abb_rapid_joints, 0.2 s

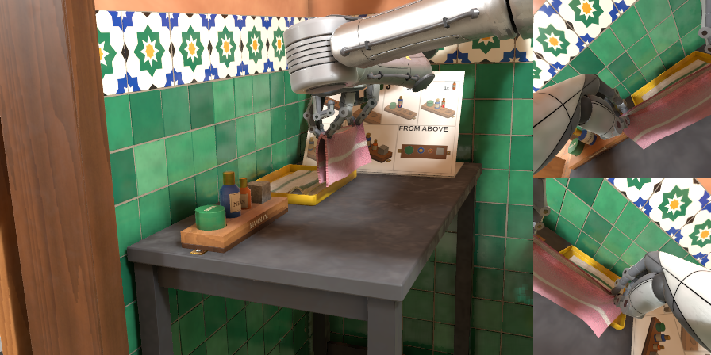R joints 53 86 -57 114 -129 49 -123, 607 -349 988, 19 1 -98, 98 3 19, 0, tips 18 46 132, 29 61 136, 5 63 134, -12 47 60. L joints 78 13 -82 103 30 -99 105, 602 -152 986, 18 1 -98, -98 -4 -18, 1, tips 19 -49 131, 26 -68 135, 5 -67 135, -11 -46 60. Torso joints 741. Base. Camera 106 1058 1186, 46 -86 -22, -88 -47 -4
T_ROB_R: MoveAbsJ [52.6,85.6,-56.5,114.4,-128.8,48.8,-123.0], vmax, fine, tool0;
T_ROB_R: g_MoveTo 0.0;
T_ROB_R: Set_thumb [18.1,46.4,131.8];
T_ROB_R: Set_index [29.0,61.0,135.9];
T_ROB_R: Set_middle [5.4,62.9,133.9];
T_ROB_R: Set_ring [-11.5,47.1,59.9];
T_ROB_L: MoveAbsJ [78.5,13.2,-81.6,102.8,30.4,-99.0,105.1], vmax, fine, tool0;
T_ROB_L: g_MoveTo 1.5;
T_ROB_L: Set_thumb [18.6,-49.4,131.4];
T_ROB_L: Set_index [25.9,-67.6,135.1];
T_ROB_L: Set_middle [5.1,-66.6,134.6];
T_ROB_L: Set_ring [-11.1,-46.4,60.3];
Set_torso [740.7];
Set_base [0.0,0.0,0.0];

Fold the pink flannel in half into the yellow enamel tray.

T_ROB_R: MoveAbsJ [52.9,82.1,-56.2,107.0,-131.8,44.4,-125.3], vmax, fine, tool0;
T_ROB_R: Set_thumb [22.1,79.1,113.7];
T_ROB_R: Set_index [21.2,38.0,126.2];
T_ROB_R: Set_middle [5.4,46.9,125.9];
T_ROB_R: Set_ring [-11.1,46.5,60.0];
T_ROB_L: MoveAbsJ [79.8,11.9,-83.2,93.7,26.5,-92.2,102.8], vmax, fine, tool0;
T_ROB_L: g_MoveTo 0.0;
T_ROB_L: Set_thumb [22.5,-80.0,113.4];
T_ROB_L: Set_index [22.6,-47.3,126.9];
T_ROB_L: Set_middle [5.7,-49.8,126.0];
T_ROB_L: Set_ring [-11.0,-45.9,60.5];
Set_base [0.0,0.2,0.0];
